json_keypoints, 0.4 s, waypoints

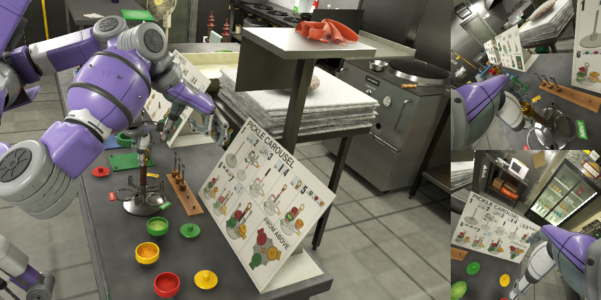R 540 -196 364, 0 0 -100, 100 0 0, 96, tips 15 -12 123, 23 106 124, 6 106 125, -10 40 66. L 434 46 166, 0 0 -100, -22 -98 0, 30, tips 15 -24 124, 24 -69 125, 7 -69 126, -10 -40 66. Base. Camera 454 -907 748, 19 85 -49, 98 -16 11
{"right": {"points": [540.9, -195.4, 483.6, 482.4, -195.6, 363.8, 598.4, -195.5, 363.4], "thumb": [15.0, -12.3, 123.0], "index": [23.2, 105.5, 124.3], "middle": [6.1, 106.3, 125.3], "ring": [-10.0, 40.3, 66.1]}, "left": {"points": [434.3, 45.7, 286.3, 428.4, 21.4, 166.3, 439.2, 69.8, 166.2], "thumb": [15.4, -24.5, 124.4], "index": [24.0, -69.0, 124.9], "middle": [6.6, -69.2, 125.6], "ring": [-9.9, -40.4, 66.1]}, "base": [0.0, 0.0, 0.000]}

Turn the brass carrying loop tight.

{"right": {"points": [540.9, -195.6, 483.1, 483.0, -195.7, 363.1, 599.0, -195.7, 363.2], "thumb": [14.9, -12.0, 123.1], "index": [22.6, 105.6, 124.2], "middle": [5.4, 106.3, 125.3], "ring": [-10.1, 40.2, 66.3]}, "left": {"points": [434.8, 45.8, 286.1, 430.4, 28.0, 166.1, 438.4, 63.5, 166.1], "thumb": [15.5, -33.2, 124.4], "index": [24.0, -61.1, 125.9], "middle": [6.6, -63.2, 125.6], "ring": [-9.9, -40.5, 65.6]}, "base": [-0.1, -0.3, 0.000]}
